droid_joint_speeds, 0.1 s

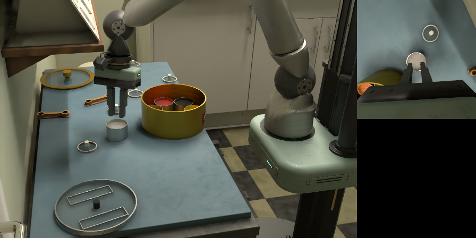R joints -4 22 -4 100 13 55 -67, 561 42 910, 8 15 -98, 87 -49 0, 20. Torso joints 394. Base. Camera 638 1080 1452, -20 -86 -48, -98 22 2

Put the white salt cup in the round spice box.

[-0.01, 0.06, 0.02, 0.05, 0.01, -0.11, 0.00, 0.82, 0.000, 0.000, 0.000, 0.00]
